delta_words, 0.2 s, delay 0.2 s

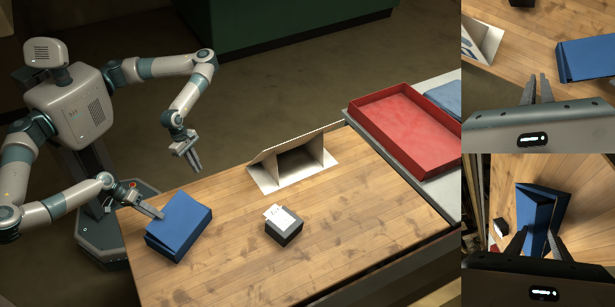R -330 1229 781, 68 73 -11, -63 65 42, 56. L -172 1173 980, 32 93 -21, -55 0 -84, 12. Base. Camera 1348, -2 74 67, 100 3 0

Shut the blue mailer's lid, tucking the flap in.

R left 8 down 25 away 7 tipaway 3 tipleft 5 close 1 L right 0 tipaway 0 B500500500
